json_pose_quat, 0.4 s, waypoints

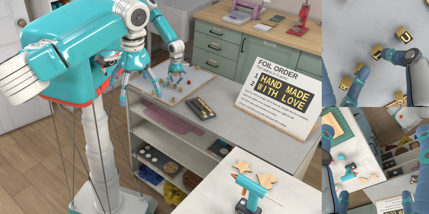R 381 -300 524, 0 0 -100, 0 100 0, 126, tips 0 -73 123, 72 0 123, 0 72 123, -72 0 123. L 243 485 54, 1 -1 -100, 94 -34 1, 26, tips 0 20 123, 97 0 108, 0 -20 123, -96 0 109. Base. Camera 699 -923 990, -29 74 -61, 93 36 1
{"right": {"position": [0.381, -0.300, 0.524], "rotation": [0.001, -0.001, -1.000, 0.000], "gripper": 0.126, "thumb": [0.000, -0.073, 0.123], "index": [0.072, 0.000, 0.123], "middle": [0.000, 0.072, 0.123], "ring": [-0.072, 0.000, 0.123]}, "left": {"position": [0.243, 0.485, 0.054], "rotation": [0.004, 0.818, 0.576, 0.001], "gripper": 0.026, "thumb": [0.000, 0.020, 0.123], "index": [0.097, 0.000, 0.108], "middle": [0.000, -0.020, 0.123], "ring": [-0.096, 0.000, 0.109]}, "base": [0.000, 0.000, 0.000]}

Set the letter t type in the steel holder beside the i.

{"right": {"position": [0.380, -0.300, 0.524]}, "left": {"position": [0.244, 0.482, 0.035], "rotation": [0.004, 0.826, 0.564, 0.001], "index": [0.096, 0.000, 0.108], "ring": [-0.097, 0.000, 0.109]}}
